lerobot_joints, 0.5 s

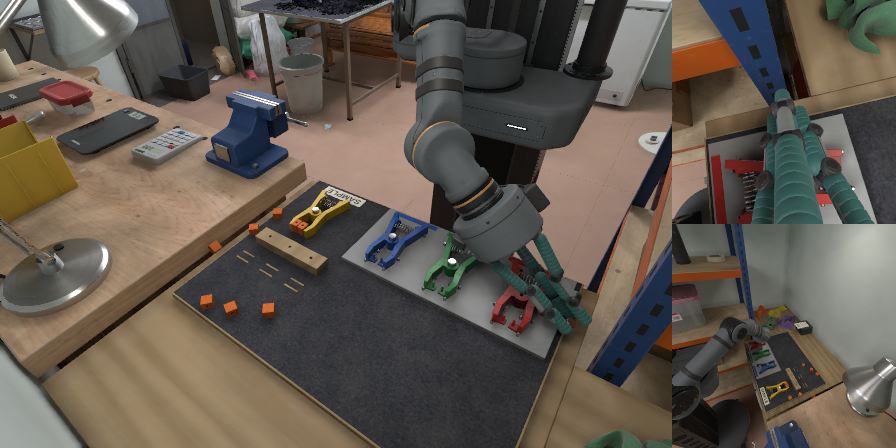R joints 90 -121 63 76 66 47 -163, 453 296 47, 2 74 -67, 88 31 37, 16. Torso joints 761. Base. Camera 902 260 529, -59 -48 -65, -59 81 -7
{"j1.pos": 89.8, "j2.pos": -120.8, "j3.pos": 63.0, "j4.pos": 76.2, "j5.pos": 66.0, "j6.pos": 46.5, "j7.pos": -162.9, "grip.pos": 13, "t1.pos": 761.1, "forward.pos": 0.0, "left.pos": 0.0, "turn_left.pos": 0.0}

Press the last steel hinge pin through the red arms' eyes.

{"j1.pos": 91.4, "j2.pos": -120.4, "j3.pos": 62.3, "j4.pos": 77.6, "j5.pos": 64.7, "j6.pos": 47.6, "j7.pos": -164.1, "grip.pos": 7, "t1.pos": 761.1, "forward.pos": 0.0, "left.pos": -0.2, "turn_left.pos": 0.0}
